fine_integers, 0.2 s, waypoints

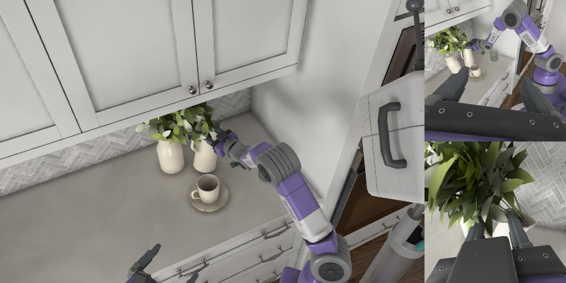R 545 -547 283, 85 -50 -19, -46 -86 20, 44. L 379 86 536, -13 -92 -36, -94 23 -25, 94. Camera 151 367 1304, 26 -63 -73, -94 -35 -4
54508,-54712,28326,20947,-3430,16298,4403,37940,8585,53647,11640,-17670,10867,9400

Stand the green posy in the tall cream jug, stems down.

53731,-54873,26530,21094,-4064,17304,3597,37748,8505,53702,11638,-17685,10873,9400
